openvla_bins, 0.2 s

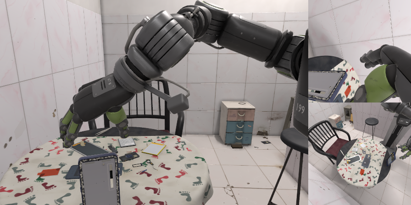R -108 62 409, -13 72 68, -96 8 -28, 83, tips 16 -2 113, 25 100 110, 7 102 114, -12 46 64, -26 44 58. Camera 383, -1 -97 -26

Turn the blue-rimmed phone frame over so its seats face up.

125 123 137 87 133 116 255 128 128 128 128 128 128 128 128 128 128 128 128 128 128 128
